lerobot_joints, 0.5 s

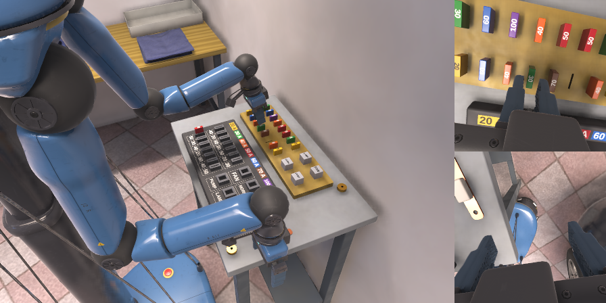R joints 14 -9 117 0 -107 -14, 364 -284 66, 0 0 -100, 0 -100 0, 94. L joints 1 14 90 0 -92 -1, 569 224 75, 20 0 -98, 0 -100 0, 18. Torso joints 790. Base. Camera 188 -635 806, 20 70 -69, 94 -34 -7
{"right_j1.pos": 13.5, "right_j2.pos": -9.5, "right_j3.pos": 116.9, "right_j4.pos": -0.1, "right_j5.pos": -107.3, "right_j6.pos": -13.6, "right_grip.pos": 100, "left_j1.pos": 1.2, "left_j2.pos": 14.4, "left_j3.pos": 89.9, "left_j4.pos": 0.3, "left_j5.pos": -92.4, "left_j6.pos": -1.3, "left_grip.pos": 19, "t1.pos": 789.9, "forward.pos": 0.0, "left.pos": 0.0, "turn_left.pos": 0.0}

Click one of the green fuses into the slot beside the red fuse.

{"right_j1.pos": 13.5, "right_j2.pos": -9.5, "right_j3.pos": 116.9, "right_j4.pos": -0.1, "right_j5.pos": -107.3, "right_j6.pos": -13.6, "right_grip.pos": 100, "left_j1.pos": 1.1, "left_j2.pos": 14.5, "left_j3.pos": 87.7, "left_j4.pos": 0.3, "left_j5.pos": -90.2, "left_j6.pos": -1.2, "left_grip.pos": 19, "t1.pos": 789.9, "forward.pos": 0.0, "left.pos": 0.1, "turn_left.pos": 0.0}
